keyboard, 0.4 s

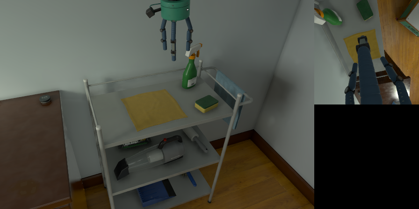R 80 399 862, 8 100 6, 76 -2 -65, 90. Camera 688, 1 61 79, 100 -2 0

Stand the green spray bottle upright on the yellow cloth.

> d43 f9 w83 i1 e3
